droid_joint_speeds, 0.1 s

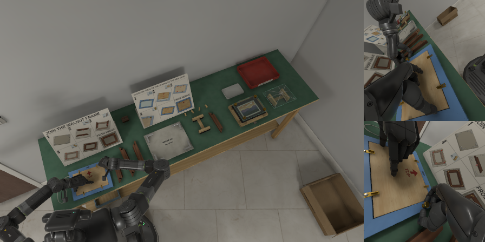R joints 48 48 -76 107 43 -47 24, 427 -138 14, 0 -1 -100, 77 64 -1, 10, tips 17 29 107, 17 65 108, 6 43 73, -10 40 66, -22 39 60. L joints 57 37 -84 102 77 -47 -28, 367 31 25, 0 0 -100, -6 100 0, 68, tips 15 10 122, 15 -102 124, 6 -44 74, -10 -40 66, -21 -39 60. Torso joints 391. Base. Camera -244 -359 1709, 41 -21 -89, -43 -90 1

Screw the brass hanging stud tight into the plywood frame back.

[0.47, -0.10, -0.36, -0.54, 1.96, 0.14, -2.53, 0.90, 0.000, 0.000, 0.000, 0.000, 0.000, 0.000, 0.000, 0.000, 0.000, 0.000, 0.000, 0.000, 0.000, 0.000, 0.000, 0.00, 0.00, 0.00, 0.00, 0.00, 0.00, 0.00, 0.45, 0.000, 0.000, 0.000, 0.000, 0.000, 0.000, 0.000, 0.000, 0.000, 0.000, 0.000, 0.000, 0.000, 0.000, 0.000, 0.000, 0.000, 0.000, 0.00]
